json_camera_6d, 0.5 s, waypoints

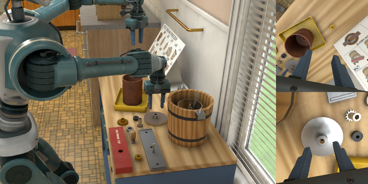R 83 62 1413, -1 89 46, -98 7 -16, 43. L -5 -251 1550, 0 89 47, 73 -32 61, 40. Base. Camera 786, 1 -89 -46
{"right": {"position": [0.083, 0.062, 1.413], "rotation": [0.176, 0.457, -0.872, -0.984, 0.070, -0.162], "gripper": 0.043}, "left": {"position": [-0.005, -0.251, 1.550], "rotation": [-0.686, -0.340, 0.643, 0.727, -0.317, 0.609], "gripper": 0.040}, "base": [0.000, 0.000, 0.000]}

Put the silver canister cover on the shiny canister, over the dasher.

{"right": {"position": [0.082, 0.104, 1.434], "rotation": [0.177, 0.457, -0.871, -0.984, 0.071, -0.163], "gripper": 0.043}, "left": {"position": [-0.005, -0.251, 1.550], "rotation": [-0.687, -0.340, 0.642, 0.727, -0.315, 0.610], "gripper": 0.040}, "base": [0.000, 0.000, 0.000]}
